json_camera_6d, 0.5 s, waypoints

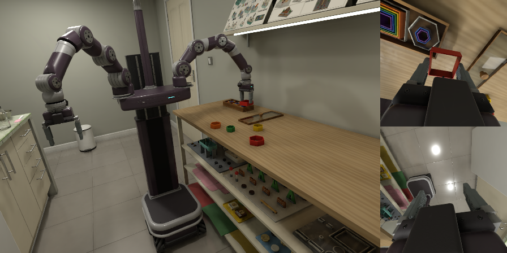R -493 51 864, 10 94 34, -91 22 -34, 94. L 407 -185 1563, 9 94 33, 58 21 -78, 67. Base. Camera 478, -10 -94 -33
{"right": {"position": [-0.493, 0.051, 0.864], "rotation": [0.396, 0.274, -0.877, -0.913, 0.219, -0.344], "gripper": 0.094}, "left": {"position": [0.407, -0.185, 1.563], "rotation": [0.806, -0.264, 0.530, 0.585, 0.212, -0.783], "gripper": 0.067}, "base": [0.000, 0.000, 0.000]}

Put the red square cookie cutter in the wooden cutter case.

{"right": {"position": [-0.493, 0.051, 0.864], "rotation": [0.396, 0.274, -0.877, -0.913, 0.218, -0.344], "gripper": 0.094}, "left": {"position": [0.378, -0.223, 1.679], "rotation": [0.887, -0.229, 0.401, 0.453, 0.256, -0.854], "gripper": 0.062}, "base": [0.000, 0.000, 0.000]}
